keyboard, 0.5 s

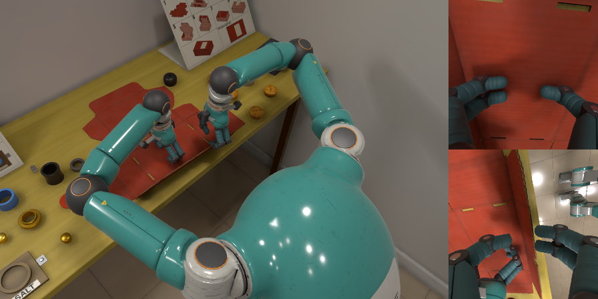R 1 798 691, -12 99 3, 59 9 -80, 29, tips 0 -24 130, 12 22 130, -12 22 131. L -138 882 694, 4 100 6, -70 -1 71, 42, tips 0 31 129, 12 -28 128, -12 -29 130. Base. Camera 883, 4 78 63, 100 -5 0

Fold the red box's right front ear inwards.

R> d75 f4 s2 k4 e29 l2 L> z8 index 0 -3 2 middle 0 -2 1
